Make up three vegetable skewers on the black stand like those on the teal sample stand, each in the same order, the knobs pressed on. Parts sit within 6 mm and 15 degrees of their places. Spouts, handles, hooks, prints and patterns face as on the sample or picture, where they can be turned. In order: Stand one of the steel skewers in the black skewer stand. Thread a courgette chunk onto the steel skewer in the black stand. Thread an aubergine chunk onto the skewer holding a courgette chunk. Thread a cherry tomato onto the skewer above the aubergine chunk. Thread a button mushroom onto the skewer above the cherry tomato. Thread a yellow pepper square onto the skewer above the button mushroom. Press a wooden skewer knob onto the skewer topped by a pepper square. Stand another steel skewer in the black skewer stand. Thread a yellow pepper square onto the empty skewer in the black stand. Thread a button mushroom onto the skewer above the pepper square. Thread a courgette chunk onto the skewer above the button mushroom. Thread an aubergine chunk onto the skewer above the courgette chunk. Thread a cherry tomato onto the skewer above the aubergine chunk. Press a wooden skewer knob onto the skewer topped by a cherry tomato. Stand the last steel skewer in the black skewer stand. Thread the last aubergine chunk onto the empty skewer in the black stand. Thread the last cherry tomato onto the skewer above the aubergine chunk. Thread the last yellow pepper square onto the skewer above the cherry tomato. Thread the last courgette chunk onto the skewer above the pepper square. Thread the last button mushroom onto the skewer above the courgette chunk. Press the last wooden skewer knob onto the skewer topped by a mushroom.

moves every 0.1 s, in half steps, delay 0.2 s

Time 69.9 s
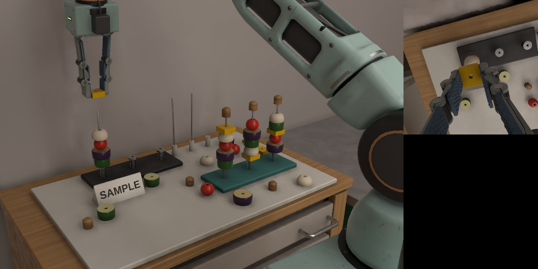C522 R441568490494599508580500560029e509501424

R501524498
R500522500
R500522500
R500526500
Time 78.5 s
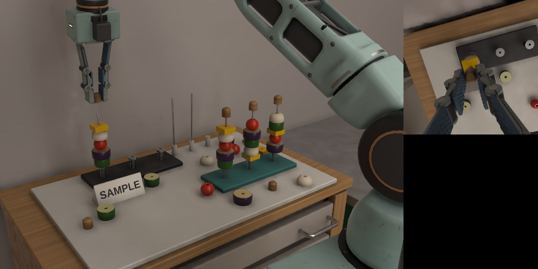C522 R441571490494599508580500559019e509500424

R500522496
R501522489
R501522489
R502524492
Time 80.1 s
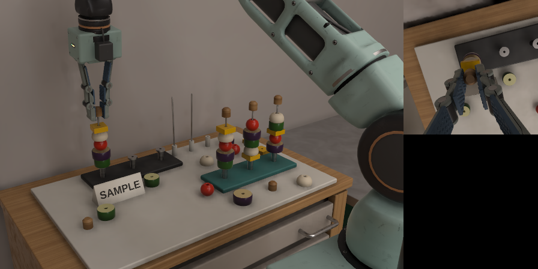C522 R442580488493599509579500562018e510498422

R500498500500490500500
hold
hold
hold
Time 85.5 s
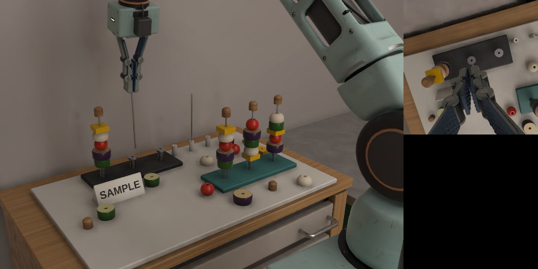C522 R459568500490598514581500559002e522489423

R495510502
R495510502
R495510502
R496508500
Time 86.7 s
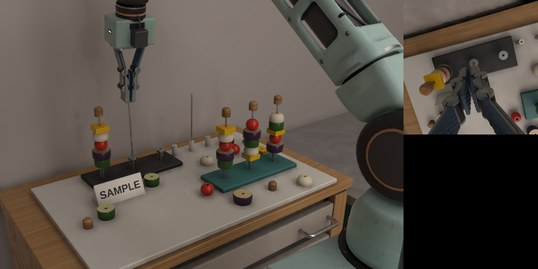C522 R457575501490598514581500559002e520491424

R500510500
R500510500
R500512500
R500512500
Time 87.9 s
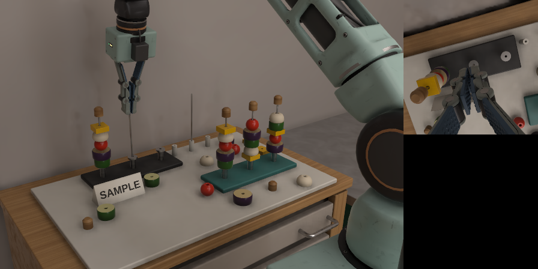C522 R457581501490598514581500559002e519492425

hold
hold
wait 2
R500500500500500500517
hold
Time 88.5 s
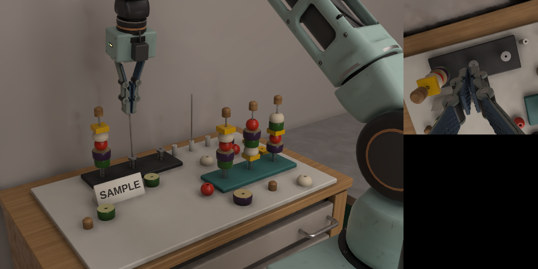C522 R457581501490598514581500559002e519492425

R500494500
R502480501
R507466504500500500522
R526454514
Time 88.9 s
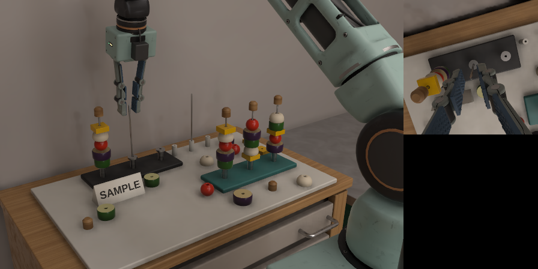C522 R457580501490598514581500559023e519492425

R546454528498500499500
R570476543
R586506552498500499500
R592526553496502498500
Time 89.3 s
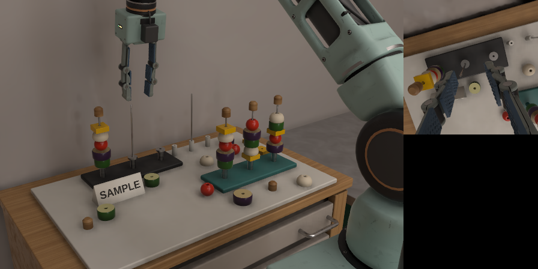C522 R464571505490599514581500559045e522490425

R591532555
R589536554
R589538554499500497500
R589538554
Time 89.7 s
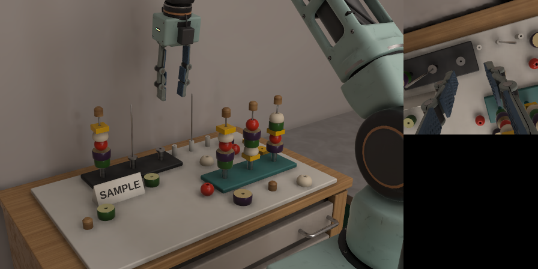C522 R484577516491599512581501558045e530491431

R589540554496502498500
R587540553
R587542550
R585546549499500497500
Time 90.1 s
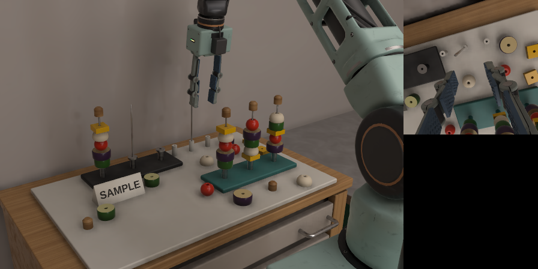C522 R503585528492599510582501558045e537496439

R584552551
R578560550499502497500
R573564545
R560570535
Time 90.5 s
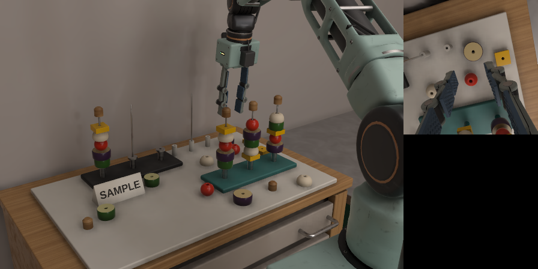C522 R521596539493599509582501558045e545505448

R547572526
R527560517
R510540508501500498500
R502520501
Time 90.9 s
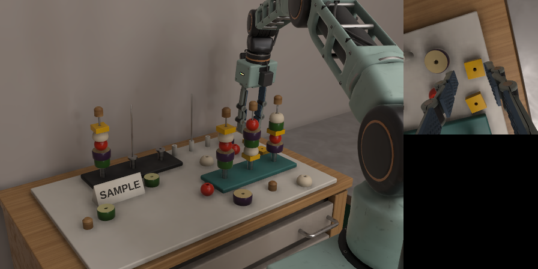C522 R533611546493599508582501557045e550517455

hold
R500498500500500500500
hold
hold
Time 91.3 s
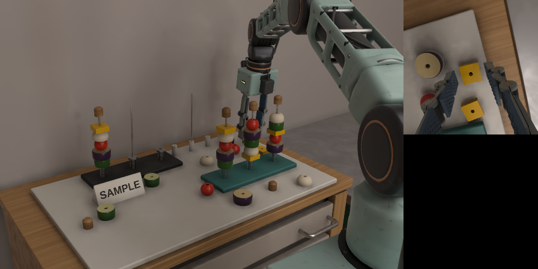C522 R534615546494599509582500557045e551521456

hold
R500504500
R501510498
R499512497500502500500
R499512497
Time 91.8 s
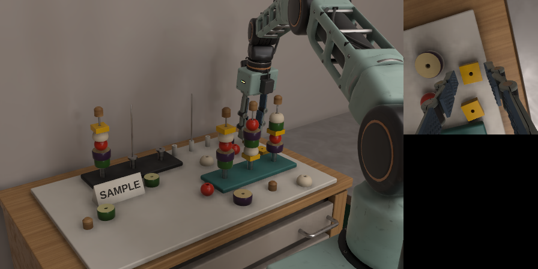C522 R534615546494599508582500557045e551521457

R501512498
R501512498
R500510500
R500510500
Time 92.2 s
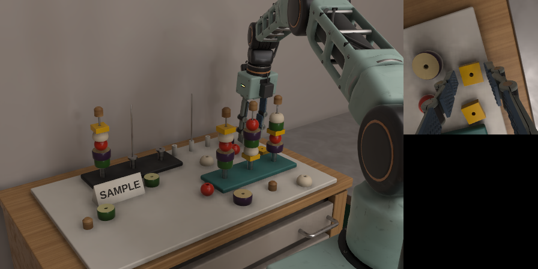C522 R534617546494599508583500556045e550521457

R500508500
hold
R500502500500500500481
hold
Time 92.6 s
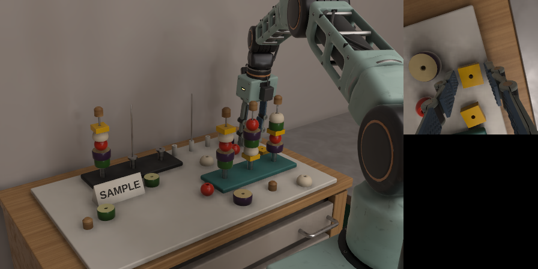C522 R534619546494599509583500556045e550522457

hold
hold
hold
hold
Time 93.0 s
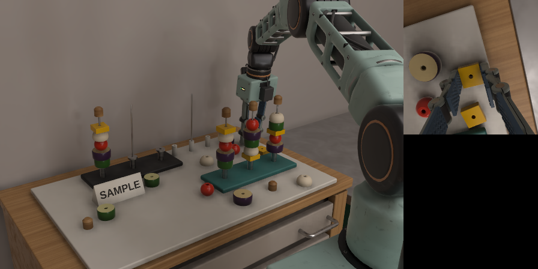C522 R534619546494599509583500556030e550522457

R500502500500500500495
hold
hold
hold
hold
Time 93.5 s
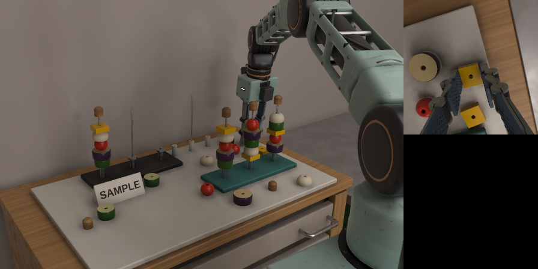C522 R534619546494599509583500556029e550522457

R500486500
R495468497
R477446487
R458436477
R440434467
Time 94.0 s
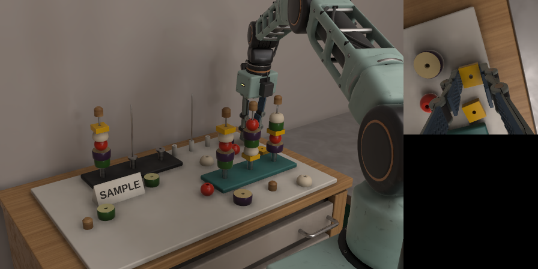C522 R533615545494599509583500556029e550520456

R428436460498498499500
R421442457
R421446457
R421448457499498502500
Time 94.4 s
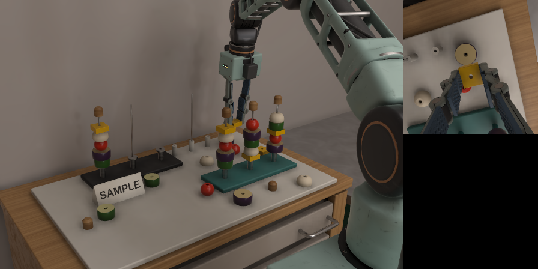C522 R520601538494599509582500557029e545509450

R419450456
R418452455
R417454452500498500500
R416454454
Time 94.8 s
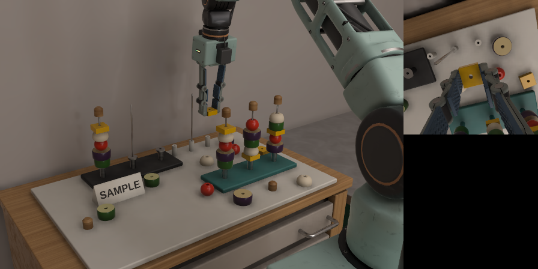C522 R502590528494599508582500558029e538501443

R418454455
R418454455497498501500
R419454453
R418454455500498500500
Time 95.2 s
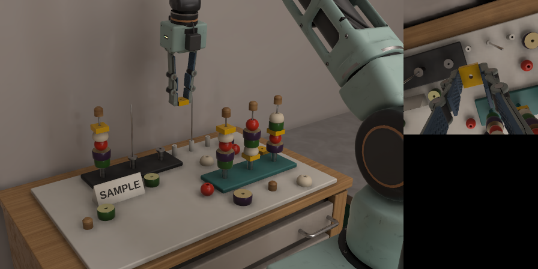C522 R484580518494599509581500559029e530496436

R418456455
R423458458
R432462462499498502500
R451472473
